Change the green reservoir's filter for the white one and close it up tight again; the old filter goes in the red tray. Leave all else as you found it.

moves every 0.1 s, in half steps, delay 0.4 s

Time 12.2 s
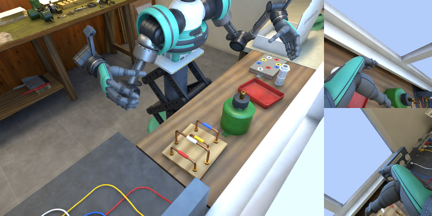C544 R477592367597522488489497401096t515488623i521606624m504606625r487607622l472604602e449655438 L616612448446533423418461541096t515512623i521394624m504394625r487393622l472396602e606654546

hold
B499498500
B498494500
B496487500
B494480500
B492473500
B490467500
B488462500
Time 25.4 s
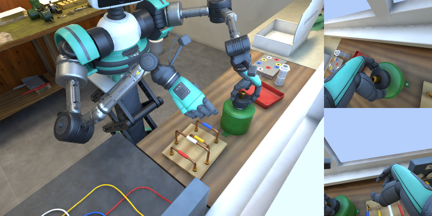C544 R529610362561575525537500407016t515525624i516570625m506543575r490541566l479539559e422624358 L566636398475597494406474479053t513487624i524419625m505419625r490457556l478458551e555582481

L498498496500426500500t506470493e474470472
L501498496499458502500
L502498497499482502500t504471493
Lt503473494m501516496
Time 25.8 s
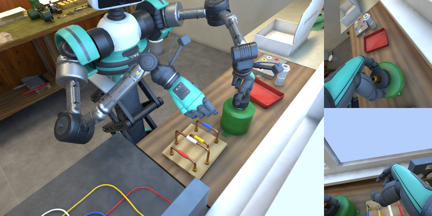C544 R529610362561575525537500407016t515525624i516570625m506543575r490541566l479539559e422624357 L565636398487597478452474416053t515486624i524418625m505419625r490457556l478458551e550580470

hold
Lt502474495
Lt501487498i500509499m501508498
Lt500499500i499500500m500500501
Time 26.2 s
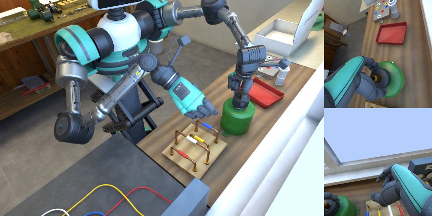C544 R529610362561575525537500407016t515525624i516570625m506543575r490541566l479539559e422624357 L565636397496597475484475405052t517485624i523417625m505419625r490457556l478458551e547576466

Lt500501500i500499500m500499500
Lt500501500i500499500m500499500
Lt500502500i500499500m500499500
Lt501503500i500498500m500498500
Lt500510500i500492500m501492500r500500503l501502502
Lt499508500m502492500r500501504l500501503
Li501496500m502495500r500503505l501502506
Lt499501500i501501500m501501500r500502505l500500504
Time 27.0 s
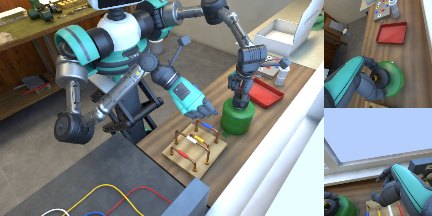C544 R529610362561575525537500407016t515525624i516570625m506543575r490541566l479539559e422624357 L565635397496597475484474405058t516488624i523414625m504415626r490457556l478458551e547576467

L499500502500514500500i500504500r500500504l500500502
L499500502500536500500r500499503l500500502
L500498500500566500500r500500502e507484521
L502498497500594500500i500501500r500500502
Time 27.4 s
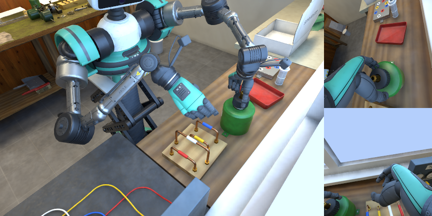C544 R529610362561575525537500407016t515525624i516570625m506543575r490541566l479539559e422624357 L565635397496597474484474405074t516496625i524407625m506408626r490459561l478460556e547576467

L502498497501614498500r500501501l500500501
L502500497500622500500r500500501e518486551
L504498495500622500500
L504498495500622500500l501501501
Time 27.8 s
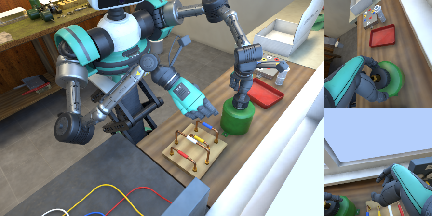C544 R529610362561575525537500407016t515525624i516570625m506543575r490541566l479539559e422624357 L565636397488597477456474414071t515496625i523410625m506410626r490459565l478460558e548575469

L499496494498622499500e520504555
L498498496498622499500
L498498496500620500500
L497500498500620500500e516522541
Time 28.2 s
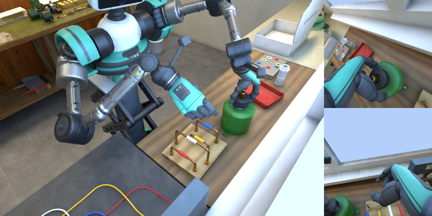C544 R529610362561575525537500407016t515525624i516570625m506543575r490541566l479539559e422624357 L565636397475597494407474475071t515496625i523411625m506410626r490459566l478460559e551573478

L497500498500622500500
L496500499500622500500
L496502499500622500500
L496500499500622500500e505532494
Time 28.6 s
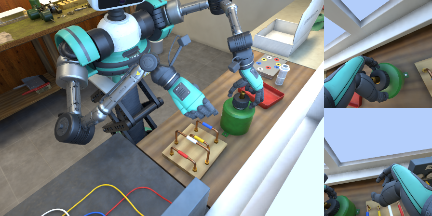C544 R529610362561575525537500407016t515525624i516570625m506543575r490541566l479539559e422625357 L565635396478596515419474552071t515496625i523411625m506410626r490459566l479461560e555575488

L496500502500622500500
L496500502500622500500
L493502502500622500500e493524454
L495502503500622500500
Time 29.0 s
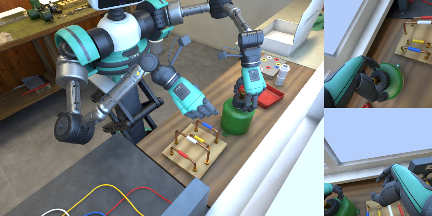C544 R529610362561575525537500407016t515525624i516570625m506543575r490541566l479539559e422624357 L565635396496596526485474595071t515496625i523411625m506410626r490459566l479461560e557581491

L496500505500624500500
L496500505500624500500e478506438
L498500506500622500500
L498498506501622498500
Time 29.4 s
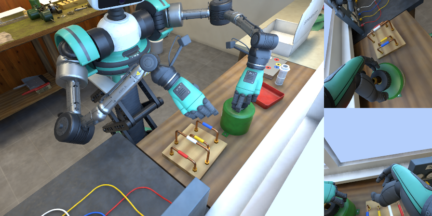C544 R529610362561575525537500407016t515525624i516570625m506543575r490541566l479539559e422624357 L565635397516597521560474575071t515496625i523411625m506410626r490459566l479461560e557587485

L501500506501610498500
L500498503501588498500
L500500503501556498500e488490480
L500500503501528498500
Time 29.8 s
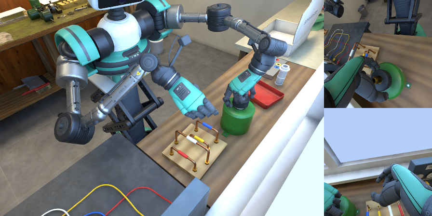C544 R529610362561575525537500407016t515525624i516570625m506543575r490541566l479539559e422624357 L564635397525597501597474505071t515496625i523411625m506410626r490459566l479461560e553588474

L502498501
L500500500500500500500
L500500500
Lt500498500i500503500m500503500
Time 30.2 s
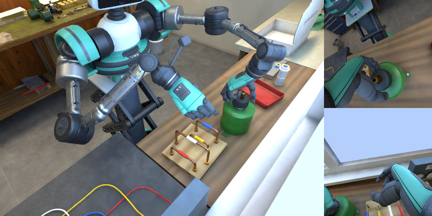C544 R529610362561575525537500407016t515525624i516570625m506543575r490541566l479539559e422624357 L564636397523597488585474455071t515496625i523411625m506410626r490459566l479461560e549588467

Lt500493500i500508500m500508500
Lt500489500i500512500m500512500
Lt500494500i500501500m500506500
Lt500489499i500505500m500504499r500500499l500500499
Lt502471495i499514499m500511497r500500497l500500498
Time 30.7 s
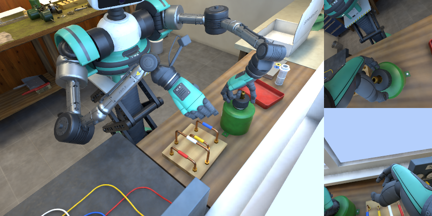C544 R529610362561575525537500407016t515525624i516570625m506543575r490541566l479539559e422624357 L564636397523597488585474454070t515496625i523411625m506411626r490459566l479461560e549588466

Lt504455487i498523496m499520494l500500497
Lt504456487i498523496m499520494r500500497
L497498500500496500500t504454485i498527494m500523493r500500497l501499497
L498498499500476500500t504457487i498525495m500521494
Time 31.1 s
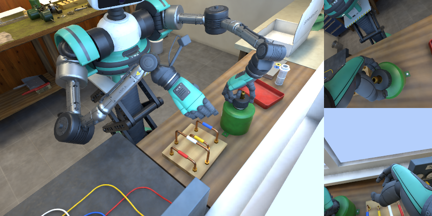C544 R529610362561575525537500407016t515525624i516570625m506543575r490541566l479539559e422624357 L565635397523597488585474454057t515490625i524417626m506419626r490459566l479461559e549588466

L497498498498452499500t503462490i498522496m500519495r499500497l501499498
L497498498498418499500t503469493i497518497m500515496r499500497l500500498
L498498496498394499500t502474495i497514498m500512497l500500498e525500548
L499498494498380499500t502479497i498512499m500510498r500499497l500500498
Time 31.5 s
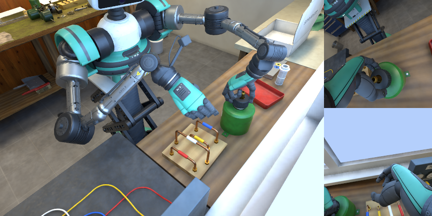C544 R529610362561575525537500407016t515525624i516570625m506543575r490541566l479539559e422624357 L565636397523597488585475454053t515487624i524419625m506420625r491459562l479461556e549588466

L499498494498378499500t502482498i499510499m500508499l500499498
L501498496498376499500t502482498i499510499e523490567
L501498496498376499500t503478497i498511499m500509499r500499499l500499499
L502496497498376499500t504470494i498514498m500512497
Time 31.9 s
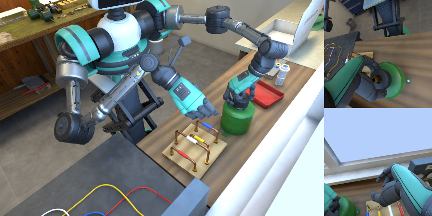C544 R529610362561575525537500407016t515525624i516570625m506543575r490541566l479539559e422624357 L565636397526597500597474500054t515488625i524419625m506420625r490460559l479460553e552589471

L501496498497378500500t505465492i498517497m500515496r500498499e510476549
L501496498497378500500t505464492i498518497
L501496498498378499500t505465492e498462524
R497498500498500499500 L498496499500378500500t505467493i498517498
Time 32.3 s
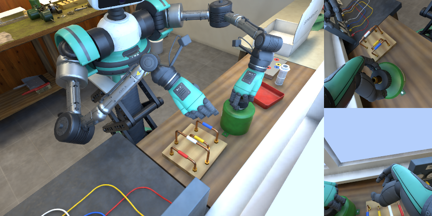C544 R529610362561575525537500407016t515525624i516570625m506543575r490541566l479539559e422624357 L565636397518596520564473572054t514489624i524420625m506420625r490459557l478459551e556587483

L498496499500378500500t505469494i498516498m500513497e488458498
L497496500500376500500t506471494i498515498
L497496500500376500500t507473495i499514498m500512497
L497496500500376500500t507475496i499513498m500511498e483472458
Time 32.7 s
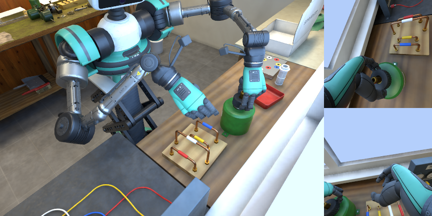C544 R530610362561575525537500407016t515525624i516570625m506543575r490541566l479539559e422624357 L566636397497597526490474596053t514489624i524420625m506421625r490457556l478459551e558582492

L494496501502378501500
L494496501502378501500t507476496
L493498499502378501500e478492441
L493498499500376500500
